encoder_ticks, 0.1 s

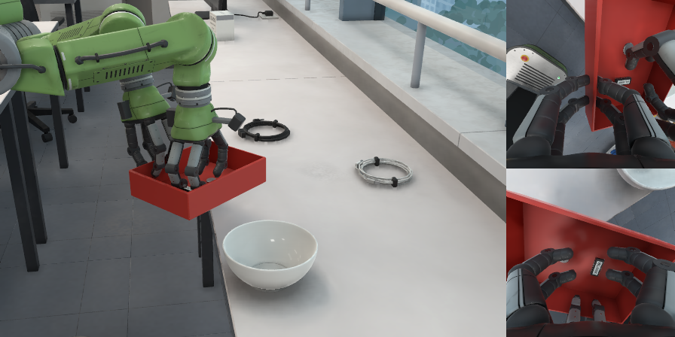R joints -16 -35 77 54 139 115 -81, 430 -111 99, 4 -3 -100, -52 -85 1, 44, tips 18 -30 130, 18 30 130, -18 30 130, -18 -30 130. L joints -40 -25 36 98 147 111 -45, 359 -53 108, 19 -24 -95, 62 -72 31, 0, tips 18 6 146, 18 -7 145, -18 -8 145, -18 6 146. Torso joints 747. Camera 366 -1066 565, 15 90 -42, 99 -16 1
1871,1651,2926,2657,3634,3357,1121,44,18,-30,130,18,30,130,-18,30,130,-18,-30,130,1595,1765,2459,3158,3722,3315,1533,0,18,6,146,18,-7,145,-18,-8,145,-18,6,146,747

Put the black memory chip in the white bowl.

1868,1661,2892,2659,3651,3317,1145,28,18,-19,130,18,21,130,-18,21,130,-18,-21,130,1594,1763,2459,3162,3722,3312,1535,0,18,-20,130,18,28,121,-18,28,121,-18,-30,119,747
